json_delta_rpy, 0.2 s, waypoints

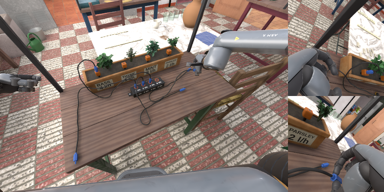R 597 -338 890, 16 -9 -98, 94 -29 18, 3, tips 17 31 107, 25 57 109, 6 45 64, -14 43 57. L 466 350 1007, 17 -91 -37, -71 -38 60, 13, tips 17 -26 108, 26 -67 108, 6 -44 75, -13 -40 66. Base. Camera 123 -7 1332, 59 -6 -80, -10 -100 0

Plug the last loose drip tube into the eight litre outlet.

{"right": {"position": {"x": -6.1, "y": 28.9, "z": 3.9}, "rotation": {"roll": 9.0, "pitch": -0.5, "yaw": -4.1}, "grip": 0.00, "thumb": {"thumb_x": 0.9, "thumb_y": 3.8, "thumb_z": -1.3}, "index": {"index_x": 0.0, "index_y": -4.1, "index_z": -2.1}, "middle": {"middle_x": 0.0, "middle_y": 0.0, "middle_z": 0.1}, "ring": {"ring_x": 0.1, "ring_y": -0.4, "ring_z": -0.7}}, "left": {"position": {"x": 0.1, "y": 0.3, "z": -0.3}, "thumb": {"thumb_x": -0.1, "thumb_y": -0.1, "thumb_z": 0.0}, "index": {"index_x": 0.4, "index_y": -0.8, "index_z": 0.1}, "middle": {"middle_x": 0.0, "middle_y": 0.2, "middle_z": 0.2}, "ring": {"ring_x": -0.3, "ring_y": 0.1, "ring_z": -0.1}}}
